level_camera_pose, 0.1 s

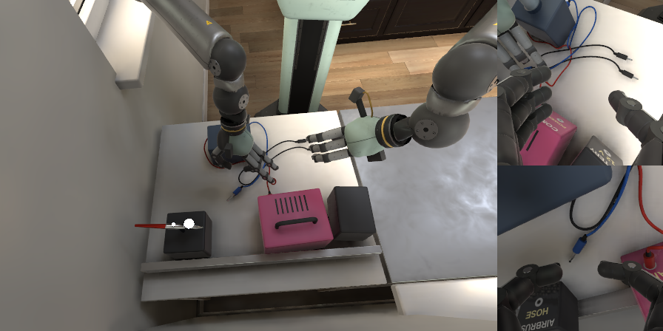R -66 629 326, -2 97 -25, 97 -4 -24, 33, tips 0 -26 129, 23 101 130, 0 24 130, -23 99 132. L 155 514 333, -52 77 38, 80 29 52, 60, tips 0 40 145, 23 -38 146, 0 -38 147, -23 -38 147. Base. Camera 1470, -5 88 47, 100 6 0
R483657332498597475597496476033t500500500i500500500m500500500r500500500 L539629333448577538580529552060t500500500i500500500m500500500r500500500 B500500500

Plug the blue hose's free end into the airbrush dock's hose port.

R477657331491597478585496448033i500501499m500501500r500503497 Lr500499500
